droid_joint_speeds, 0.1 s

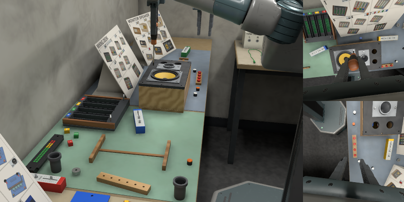R joints 117 72 -112 129 -81 88 -35, 444 -382 1033, 0 0 -100, 100 0 0, 46. L joints 106 6 -94 81 106 -90 -94, 610 -68 1097, 0 0 -100, 20 -98 0, 29. Torso joints 722. Base. Camera 97 1354 1451, 31 -85 -42, -94 -35 1

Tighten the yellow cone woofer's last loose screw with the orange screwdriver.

[0.00, 0.00, 0.00, 0.00, 0.00, 0.00, 0.00, 0.64, 0.13, -0.03, -0.20, -0.02, 0.16, 0.15, 1.93, 1.00, -0.001, 0.000, 0.000, 0.00]
